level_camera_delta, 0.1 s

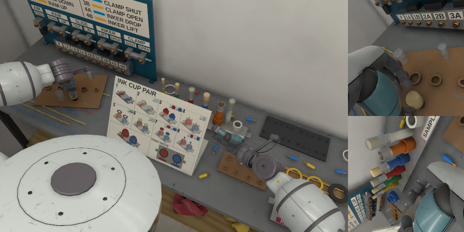R 146 869 610, -82 -26 51, 5 86 50, 11, tips 24 36 133, 26 80 136, 9 55 93. L -474 982 895, 0 100 0, 58 0 -82, 38, tips 21 -29 153, 34 -87 154, 9 -87 154. Base. Camera 1059, 0 80 61, 100 -1 0

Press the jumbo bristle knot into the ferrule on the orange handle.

R500500501500500500499t500501500i500500500m500500500 L502514505500500500499t500500500m500500500 B500500500
